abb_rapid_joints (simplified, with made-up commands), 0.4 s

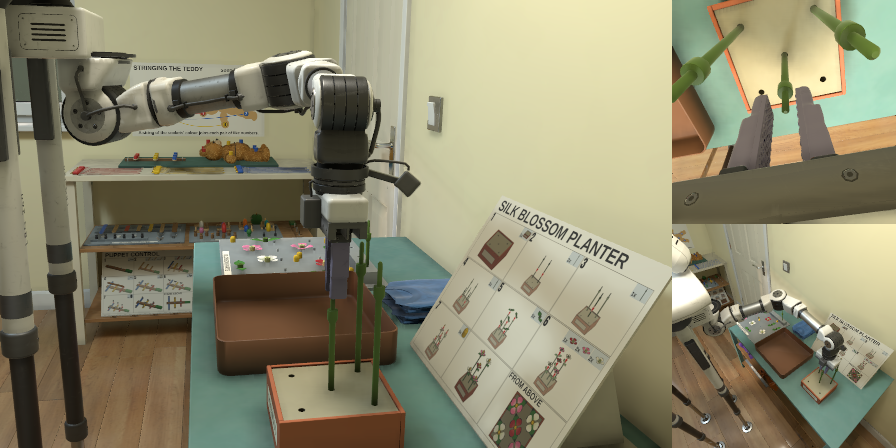R joints 15 102 97 79 77 85 86, 585 -487 202, -1 0 -100, 2 -100 0, 20. Torso joints 677. Base. Camera 434 -1248 466, 19 95 -23, 98 -19 2
MoveAbsJ [15.1,101.7,96.9,79.3,76.7,85.4,85.9], v10, fine, tool0;
g_MoveTo 19.9;
Set_torso [677.1];
Set_base [0.0,0.0,0.0];

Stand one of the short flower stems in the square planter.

MoveAbsJ [5.8,104.5,94.0,88.9,74.8,86.3,85.3], v200, fine, tool0;
Set_base [-0.1,0.0,0.0];
